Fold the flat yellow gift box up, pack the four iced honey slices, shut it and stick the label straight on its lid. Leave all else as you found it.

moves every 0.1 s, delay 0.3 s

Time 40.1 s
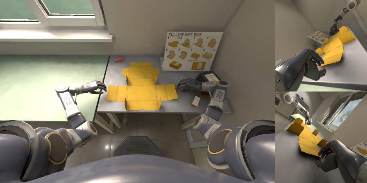C558 R582652348451585520422447532018t516531624i521564626m504563625r488564622l472566609e583619274 L438652346549585521423553465018t515470624i521437625m504437626r488436622l472434609e436627269 E500558

Re511496494
Re512496494
R499498499500499500500t499493500i500506500m500506500r500506500l500506500 L500498499500501500500t500507500i500493500m500493499r500493500l500493500
R498494499499496499500t499485500i500515500m500513500r500513500l500513500e508494503 L500494500500503501500t500515500i500485500m500487499r500490500l500486500
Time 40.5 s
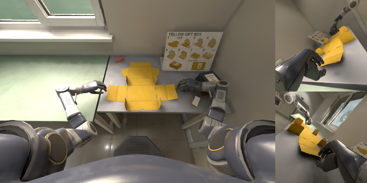C558 R582652348451585520421447532018t516531624i521564626m504563625r488564622l472566609e588618271 L438652346548585521423553465018t515470624i521437625m504437626r488436622l472434609e436627269 E500558

R494494499499495498500t500479500i500520500m500516500r500520500l500518500 L503494500500505502500t500521500i500479500m500481500r500484500l499481500
R488499499499497498500m500515500l501513500 L511500500499503503500i500485500m500485500r500488500l501486500
R480505498500499498500m500510500l501507500 L519505500499501502500m500491500r500489500
R475506498t500497500l500503500 L525506500l501498500
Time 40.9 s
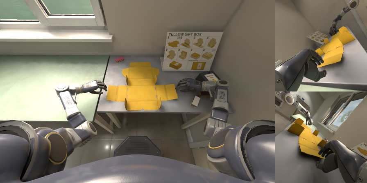C558 R582651348451585518420448530031t515524624i521570626m504570625r488570622l472572609e592616270 L438651346548585520422552467031t515476624i521430626m504430625r488430622l472427609e436627270 E500558

R472504498500500500500l500503500 L528504500l500499500
R470502498500500501500 L529502499501500499500
R470500498501500503500 L529500499501500497500
R472498498502500505500l500501499 L528499499502500495500
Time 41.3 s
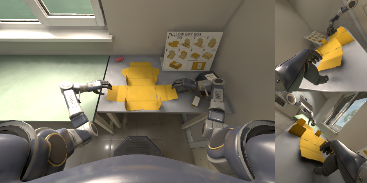C558 R574652348453587516418450528062t515508624i521585626m504585625r488585622l473586610e589619268 L446652346547587518419550469062t515492624i521415626m504415625r487416622l473413609e438628268 E500558

R474498498502500505500 L525499499502500495500t501498500
R479499498501500503500t501503500l500500499 L519499500
R486498498l500499500 L513498500501500499500t501497501
R492495499 L508495499
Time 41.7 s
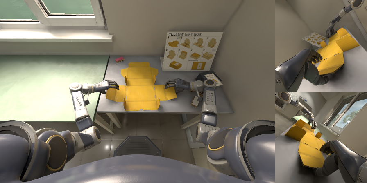C558 R561652348450585517420447528064t514506624i521585626m504585625r488585622l473588609e582623265 L459652346550585519421553470063t514493624i521415626m504415625r487415622l472412609e442630263 E500558

R495492499 L505491499
R496489499499500498500e503499498 L504488499499499502500t502496500
R495487499499500496500t501504501 L505487499498500504500t502495500
R493486499499500495500t502504501 L508487500498500505500t503494500
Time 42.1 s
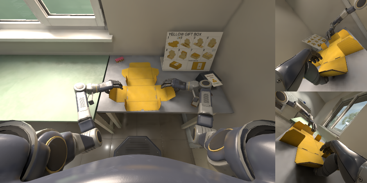C558 R555651348447583518421445527063t514507624i521585626m504585625r488585622l473588609e579625264 L465651347552583520422556471064t514494624i521415626m504415625r487415622l472412609e444630262 E500558

R490486499498500494500t502505501 L510486500498500506500t503494500
R488485499498500494500t502506500 L511485500498500506500t503493500
R486485499498500494500t503507500 L513485500498500506500
R483486499498500495500t503507500 L516486500498500505500t503493500
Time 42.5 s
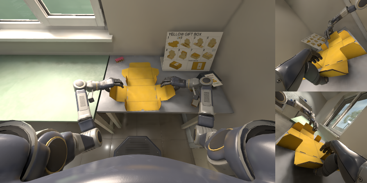C558 R553645348452586516418449528065t514506625i521585626m504585625r488585622l473588609e580624263 L467646347547586518419551469064t514494624i521415626m504415625r487415622l472412609e444630262 E500558

R480488499498500496500t503507500 L519488500498500504500
R479491499498500496500 L520491501498500504500t503494501
R480496499499500496500t503505500 L520495501498500503500
R482501499 L518501500t502497501
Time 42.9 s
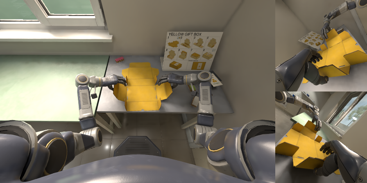C558 R548639348460591513414458529063t514507624i521585626m504585625r488585622l473588609e580624265 L472639347539591516415542468062t514492624i521415626m504415625r487415622l472412609e444630264 E500558

R486504499 L513504499
R492503499t501502500 L507503499t501499500
R502500499t501501500 L497500499t501499500
R516496500l500499500 L484497499t501499499
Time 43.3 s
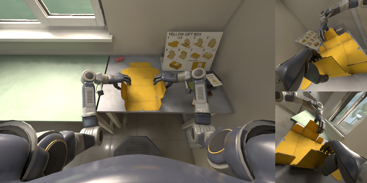C558 R540637348465593512412463530059t516511624i521585626m504585625r488585622l473588609e579624266 L480637347535593513413537467059t516489625i521415626m504415625r487415622l472412609e445629265 E500558

R526492501t501500501l500500501 L473493499t500500499
R530491500 L470491498
R529489500t499499500e516491505 L471489498500500501500t500501500
R525485499499498498500t499498500l500501500 L474485498499502502500t499501500
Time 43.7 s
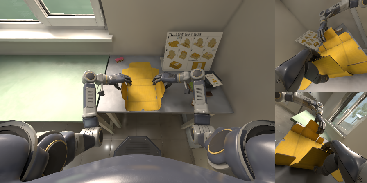C558 R541638348465593512412463530059t516511624i521585626m504585625r488585622l473587609e579624265 L479638347535593513413537467059t516489625i521415626m504415625r487415622l472412609e445629265 E500558

R522481497500496495500l500502499 L478480501498505504500t499502500
R519478492503495493500t499499500 L482478507497507507500
R513481485507495492500 L490480515495509509500
R501490478512496492500l499502499 L506487525493511510500
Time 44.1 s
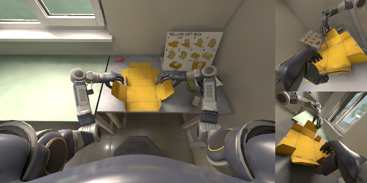C558 R553633348466593511411464529061t516510625i521585626m504585625r488585622l472588610e585621268 L467633347534593513413536468060t516490624i521415626m504415625r487415622l472412609e442628269 E500558

R491498474514497492500l499502499 L518494533493511511500
R488500474515497492500 L522497535493511511500
R488500475515497493500 L522498534493510510500
R489500476514497493500 L523501533494509509500
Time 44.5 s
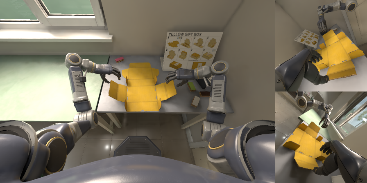C558 R559626342476595519406472519062t515509625i521585626m504585625r488585622l473586610e587621265 L463625353523597502405523478062t515492624i521415626m504415625r487415622l472412609e437619286 E500558

R489500477513497493500 L523507530495509508500
R489501476514498493500 L524520520497506506500
R489501474515498493500 L523532510499502503500
R488501474515497493500 L514532502
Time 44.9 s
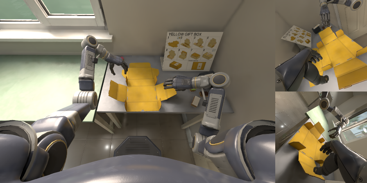C558 R554626332486591540403480510062t515509625i521585626m504585625r488585622l473585610e576628253 L472625368507599488400506492062t515492624i521415626m504415625r487415622l472412609e440602305 E500558

R487502474515497493500 L505524498501500500500
R485506474515497493500 L501513498
R482512473514497493500e426479469
R481525477509498495500 L500500499
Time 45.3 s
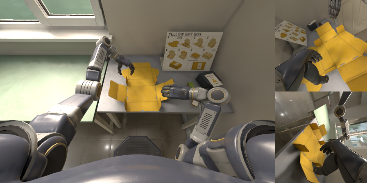C558 R549626322493580559401489503062t515509625i521585626m504585625r488585622l473585610e554632241 L481636374500599484400499498062t515492624i521415626m504415625r487415622l472412609e445595311 E500558

R481535483503499497500e449470474
R487530496e473482488
R495520507e496497498
R499510507500500500500e503503501
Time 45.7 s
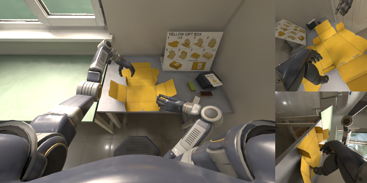C558 R543632312498568574400499499062t515509625i521585626m504585625r488585622l473585610e522623229 L482639374500599484400500498062t515492624i521415626m504415625r487415622l472412609e446596310 E500558

R500503502
hold
hold
R500503502t500502500i500497500m500496500r500496500l499502499 L499505497t500495500i500504500m500504500r500504500l500504500
